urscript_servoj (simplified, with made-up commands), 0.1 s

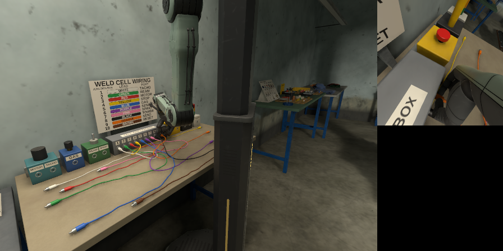R joints 44 3 97 -11 -93 75, 395 -314 32, 28 33 -90, -43 -80 -42, 3, tips 22 37 129, 25 65 132, 8 54 76, -13 52 67. Torso joints 774. Base. Camera -198 664 458, 36 -88 -30, -93 -37 -3
servoj([0.7730, 0.0541, 1.7012, -0.1847, -1.6237, 1.3125])
rq_move(248)
set_thumb([0.022, 0.037, 0.129])
set_index([0.025, 0.065, 0.132])
set_middle([0.008, 0.054, 0.076])
set_ring([-0.013, 0.052, 0.067])
set_torso([0.774])
set_base([0.000, 0.000, 0.0000])

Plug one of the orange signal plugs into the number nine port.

servoj([0.7727, 0.0547, 1.6991, -0.1853, -1.6229, 1.3130])
rq_move(247)
set_middle([0.008, 0.055, 0.076])
set_base([0.000, 0.000, -0.0001])
